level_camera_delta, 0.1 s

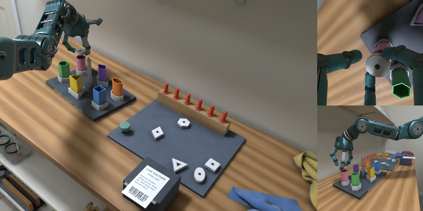R -263 580 1102, 9 96 26, -28 28 -92, 40, tips 0 -24 150, 27 15 152, -27 15 152. Base. Camera 711, 6 61 79, 100 -10 0

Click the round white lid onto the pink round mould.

R500500500500500500485t500500500i489494496m511494496 B500500500
